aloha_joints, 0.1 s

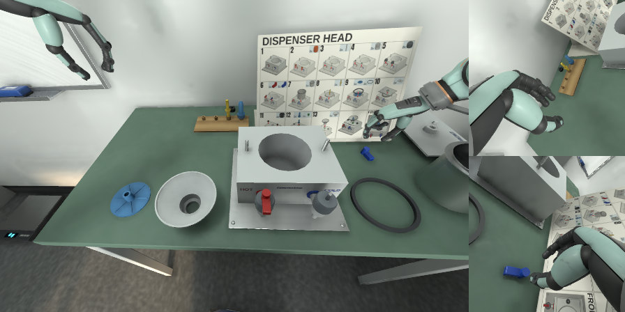R joints 84 64 -42 61 144 -106 -29, 650 -297 67, 0 0 -100, 18 98 0, 17, tips 13 19 105, 13 60 105, 5 37 62. L joints 103 95 -41 100 138 -105 47, 529 311 286, 0 0 -100, -91 42 0, 26, tips 12 -20 104, 21 -58 106, 5 -59 106. Torso joints 101. Base. Camera 258 14 392, 65 14 -75, 15 -99 -5
[1.800, 1.649, -0.723, 1.753, 2.402, -1.838, 0.826, 0.32, 0.012, -0.020, 0.104, 0.021, -0.058, 0.106, 0.005, -0.059, 0.106, 1.473, 1.109, -0.725, 1.067, 2.505, -1.849, -0.514, 0.21, 0.013, 0.019, 0.105, 0.013, 0.060, 0.105, 0.005, 0.037, 0.062, 0.101, 0.000, 0.000, 0.000]

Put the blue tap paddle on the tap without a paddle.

[1.800, 1.650, -0.723, 1.753, 2.402, -1.837, 0.826, 0.32, 0.012, -0.020, 0.104, 0.021, -0.058, 0.106, 0.005, -0.059, 0.106, 1.457, 1.104, -0.721, 1.070, 2.484, -1.830, -0.530, 0.21, 0.013, 0.018, 0.104, 0.013, 0.060, 0.105, 0.005, 0.037, 0.062, 0.101, 0.000, 0.000, 0.000]
